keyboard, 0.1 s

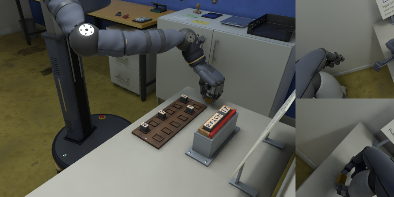R 219 456 713, -1 100 0, 86 0 -51, 8, tips 15 30 124, 16 62 125, 7 43 72, -10 40 64, -21 39 57. L 178 165 905, 0 100 0, -92 0 40, 96, tips 15 12 123, 21 -106 124, 4 -106 125, -13 -107 122, -28 -104 102. Base. Camera 481, 0 54 84, 100 0 0

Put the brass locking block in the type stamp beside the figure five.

R> r13 s3 e1 x8 middle 0 0 -1 ring 0 0 -2 little 1 0 -1
